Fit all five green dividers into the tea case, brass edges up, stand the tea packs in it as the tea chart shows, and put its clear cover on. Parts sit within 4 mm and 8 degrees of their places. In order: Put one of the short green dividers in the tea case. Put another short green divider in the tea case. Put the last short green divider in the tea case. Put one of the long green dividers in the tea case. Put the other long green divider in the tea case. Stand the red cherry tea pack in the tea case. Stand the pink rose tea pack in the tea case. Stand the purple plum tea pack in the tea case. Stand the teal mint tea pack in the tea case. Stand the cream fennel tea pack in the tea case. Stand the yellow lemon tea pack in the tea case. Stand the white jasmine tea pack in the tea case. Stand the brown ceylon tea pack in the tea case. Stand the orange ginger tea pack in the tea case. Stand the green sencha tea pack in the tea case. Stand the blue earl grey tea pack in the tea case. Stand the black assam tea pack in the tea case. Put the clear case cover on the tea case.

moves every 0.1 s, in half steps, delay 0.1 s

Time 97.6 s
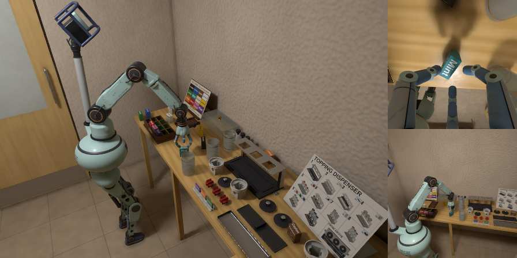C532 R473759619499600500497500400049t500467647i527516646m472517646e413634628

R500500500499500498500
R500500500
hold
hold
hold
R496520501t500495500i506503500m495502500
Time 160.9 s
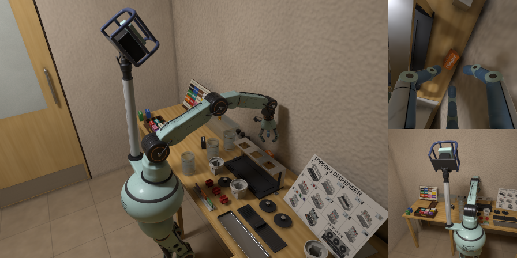C532 R606743598512599504595487529049t500467647i528516647m472516646e521658563

R504576499503504495500
R500542500
R498514501501500498500
hold
hold
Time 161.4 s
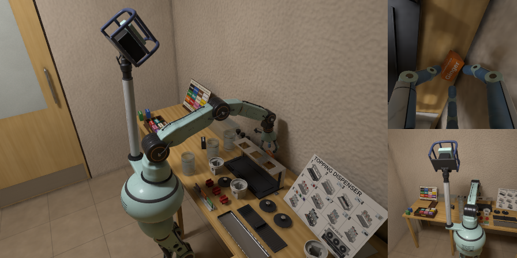C532 R608759597516599506595483525049t500467647i528516647m472516646e524664563

hold
hold
hold
R515514502500502500500t500495500i505503500m495503500
R526530505
R519544503
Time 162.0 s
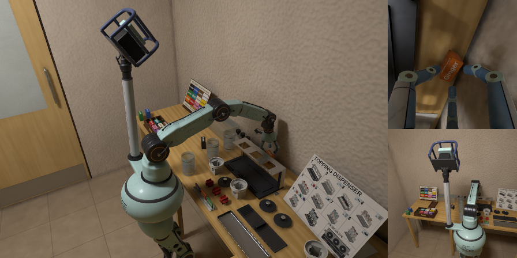C532 R611762598516599506595483525056t500464647i531518647m469518646e525669563

R509540502
R500524500
hold
R500500500
hold
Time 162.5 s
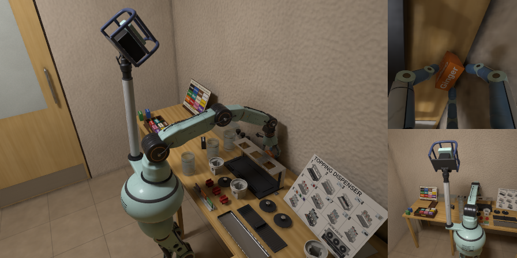C532 R612768598516598506595483525060t500462647i533519647m467519646e527673563

Rt500506500i495498500m504498500
R500502500
Rt500506500i496498500m504498500
R500502500t500506500i496497500m504498500
R500502500t500506500i496497500m504498500
R500504500t500506500i496497500m504498500
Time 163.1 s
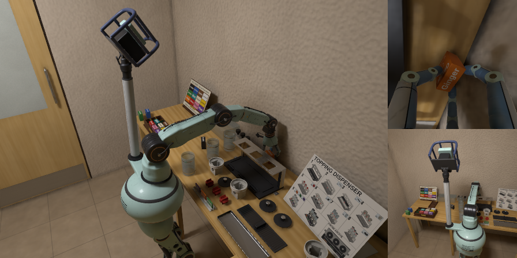C532 R612768598516598506595483525046t500471647i527516647m472516646e527674563

Rt500500499i498499500m504497500
R500502500i501500500m504497500
Ri501500500m504497500
R500502500m504497500
R500502500t500500501m505496500
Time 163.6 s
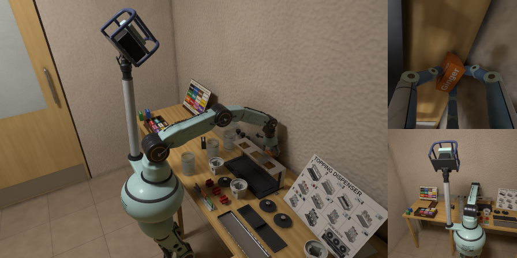C532 R612769598516598506595483525043t500470646i526515647m476515647e527674563

R500502500
Rt500501500i498499499m502498499
R500498500t500505498i494496498m504497498
R500492500t500509497i490494497m508494496
R500472500t500510496i489493496m510493495
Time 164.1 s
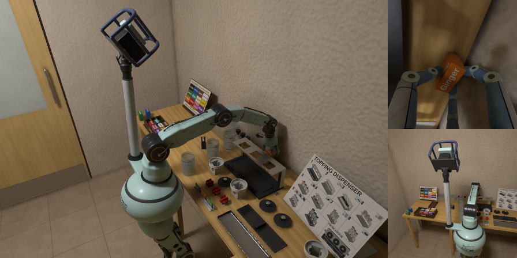C532 R612768598516598506595483525037t500471647i522514646m481513646e527674563

R498450501500498500500t500509497m510493495
R489428505498484499500t500510497m508493496
R478410510494466500500
R465400516492456500500m504493498
R455400519492452500500
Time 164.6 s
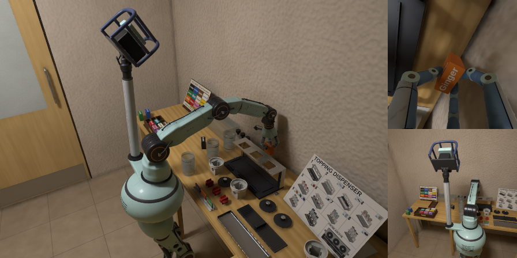C532 R607748600516599506588483545029t500471647i517512644m486512644e521659563

R446402523490450501500
R441404527490448501500
R436412530490446501500i498495499m503492498
R429422534490442501500
R421438539490440501500
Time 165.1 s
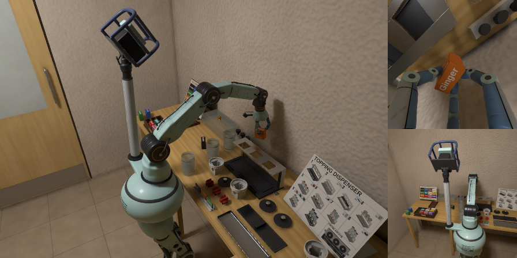C532 R591724608514599505555488583029t500471647i517512644m486512645e508640564

R416452542490440503500
R412472543490438503500
R409490544492438502500i498494498m502491497
R407504547492438502500
R407512545492440502500
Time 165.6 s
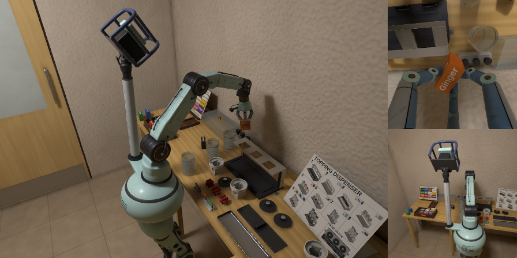C532 R569717619511599504506496600029t500470647i517512644m486511645e497630566

R407520545492440502500
R404524541492440502500i496496498m505494497
R401522540494440502500
R401520538494440502500
R401516534494440502500
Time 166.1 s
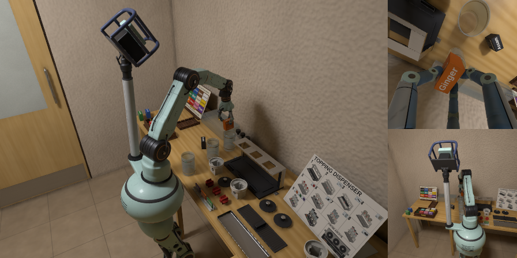C532 R540723631509600502446503584029t500470647i516512644m486512645e483623571

R401516532495440504500
R401516532495440504500
R404520529495444504500
R421520522495452504500
R440516517497462503500
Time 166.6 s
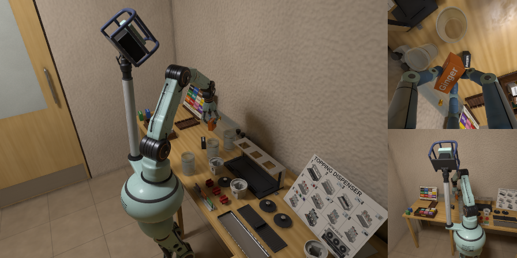C532 R515728640506600501411505545029t500470647i516512644m486512645e474621574

R467510509499478502500
hold
hold
hold
R500500500 B498501500
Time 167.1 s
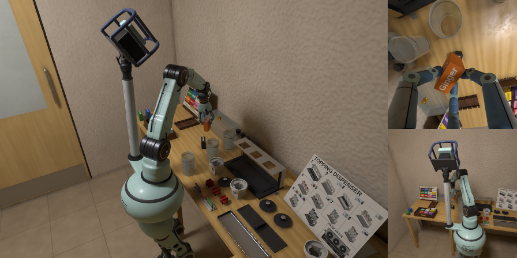C532 R511729641505600501407504536029t500470647i516512644m486512645e473621575

B493506500
B486512500
B479518500
B473523501
B467528501
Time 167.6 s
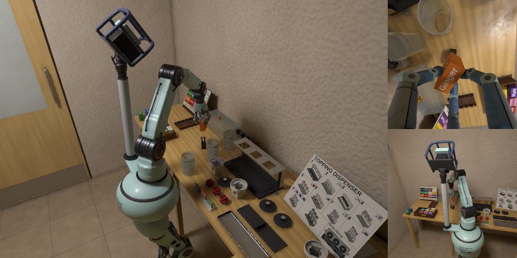C532 R502730643505600501407504536029t500470647i516512644m486512645e466621576

Ri497495498m504492497 B463532500
B460534500
B459535501
B459535501
B460534501
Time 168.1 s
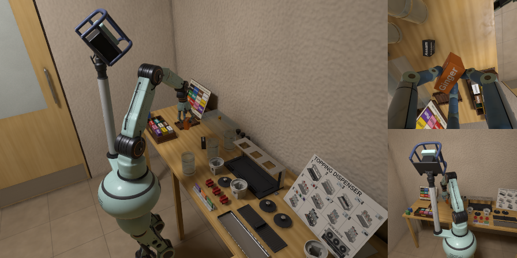C532 R475729649505600501407504536029t500470647i516512644m486511645e440621582

B463532500
B467528500
B472524500
B477519501
B484514501
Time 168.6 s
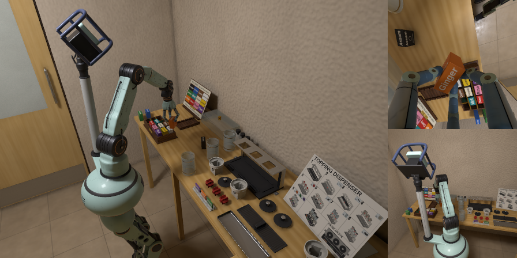C532 R451729655505600501407505536029t500470647i516512644m486511645e415621588

B491508500
hold
B501504500
B502509500
B503515500
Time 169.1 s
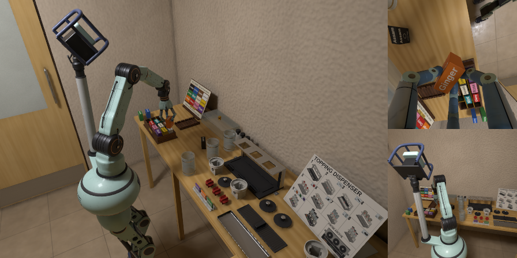C532 R447729656505600501407504536029t500470647i516512644m486511645e409621590

B504520500
Ri498494498 B505524500
B506528499
B506531499
B506534500
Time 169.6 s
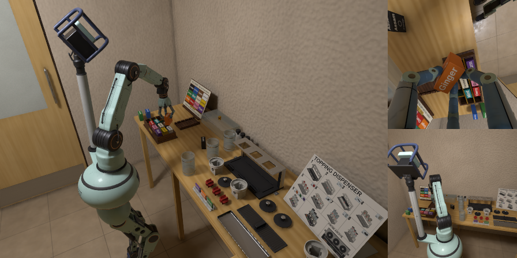C532 R443729670505600501407504536029t500470647i516511644m486511645e405621604

B507536500
B508537499
B508536499
B507536500
B507535500
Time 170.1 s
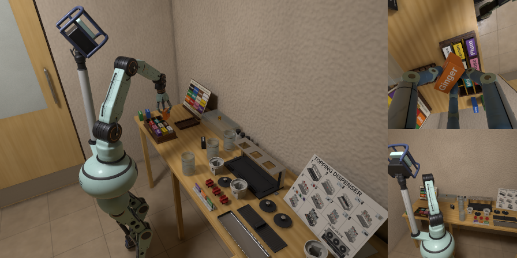C532 R438729690505600501407504536029t500470647i516511644m486511645e400621624

B507533499
B507530499
Rm503491497 B506527500
B505523500
B503518500
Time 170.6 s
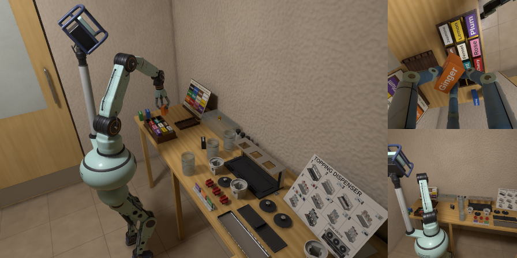C532 R433729705505600500407504536029t500470647i516511644m486511645e395621639

B502514500
B502508500
hold
hold
hold
